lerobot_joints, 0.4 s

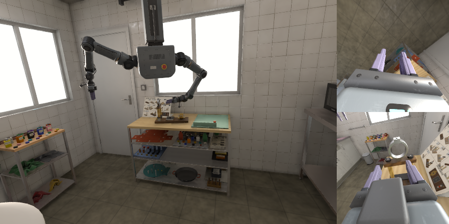R joints 45 57 -114 92 32 35 51, 378 -155 260, 33 93 -15, 94 -33 2, 70. L joints 32 126 -71 117 -47 13 2, 169 619 416, 0 0 -100, 100 0 0, 40. Torso joints 766. Base. Camera -1606 238 655, 95 -19 -25, -21 -97 -7
{"right_j1.pos": 45.1, "right_j2.pos": 57.4, "right_j3.pos": -114.1, "right_j4.pos": 92.4, "right_j5.pos": 32.1, "right_j6.pos": 35.0, "right_j7.pos": 50.6, "right_grip.pos": 75, "left_j1.pos": 31.5, "left_j2.pos": 125.7, "left_j3.pos": -71.3, "left_j4.pos": 117.4, "left_j5.pos": -47.3, "left_j6.pos": 12.5, "left_j7.pos": 2.2, "left_grip.pos": 43, "t1.pos": 765.7, "forward.pos": 0.0, "left.pos": 0.0, "turn_left.pos": 0.0}

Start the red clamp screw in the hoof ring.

{"right_j1.pos": 52.0, "right_j2.pos": 69.7, "right_j3.pos": -124.3, "right_j4.pos": 101.4, "right_j5.pos": 21.5, "right_j6.pos": 29.7, "right_j7.pos": 38.5, "right_grip.pos": 40, "left_j1.pos": 31.5, "left_j2.pos": 125.7, "left_j3.pos": -71.3, "left_j4.pos": 117.4, "left_j5.pos": -47.3, "left_j6.pos": 12.5, "left_j7.pos": 2.3, "left_grip.pos": 43, "t1.pos": 765.6, "forward.pos": 0.0, "left.pos": 0.0, "turn_left.pos": 0.0}
